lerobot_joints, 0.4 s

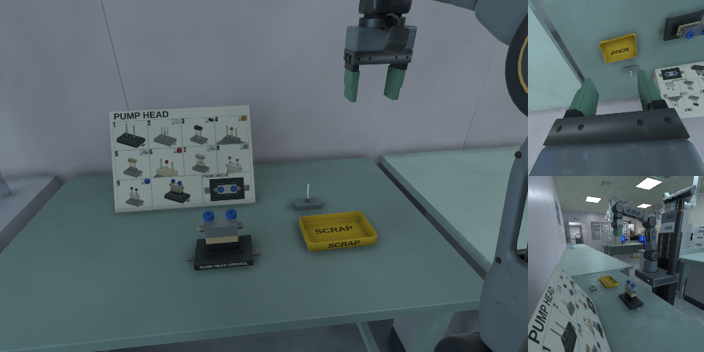R joints -6 4 79 0 98 4, 443 41 406, 0 0 -100, -3 100 0, 63. Torso joints 456. Base. Camera -86 253 544, 87 -3 -49, -5 -100 -2
{"j1.pos": -6.3, "j2.pos": 3.6, "j3.pos": 78.6, "j4.pos": -0.3, "j5.pos": 97.6, "j6.pos": 4.5, "grip.pos": 67, "t1.pos": 456.3, "forward.pos": 0.0, "left.pos": 0.0, "turn_left.pos": 0.0}

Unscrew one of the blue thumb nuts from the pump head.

{"j1.pos": -19.2, "j2.pos": 10.5, "j3.pos": 73.6, "j4.pos": 0.2, "j5.pos": 95.6, "j6.pos": 15.8, "grip.pos": 53, "t1.pos": 456.3, "forward.pos": 0.2, "left.pos": 0.0, "turn_left.pos": 0.0}
